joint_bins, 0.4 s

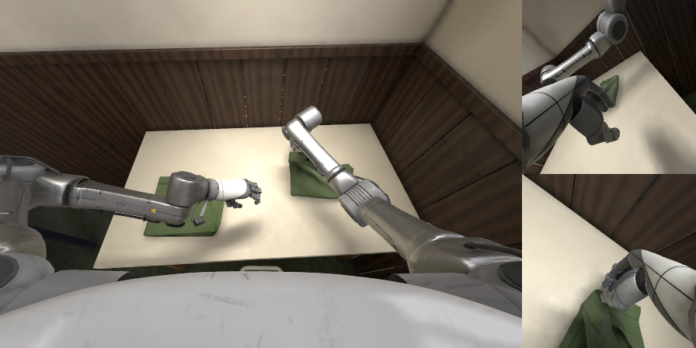R joints 37 13 -30 70 16 -74 34, 723 -153 77, -20 -1 -98, 98 1 -20, 10, tips 17 39 134, 25 65 135, 6 65 135, -12 61 131. L joints 46 59 -97 131 -3 -25 54, 389 50 163, 8 -24 -97, -30 92 -26, 43, tips 14 -21 134, 25 -80 135, 6 -80 135, -11 -80 131. Torso joints 858. Base. Camera 126 2 763, 54 0 -84, 1 -100 0

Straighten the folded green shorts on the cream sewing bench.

109 151 141 182 132 120 114 43 128 126 128 128 129 128 128 131 128 128 133 128 128 128 128 128 128 128 128 105 128 128 128 128 128 128 128 128 128 128 128 128 128 128 128 128
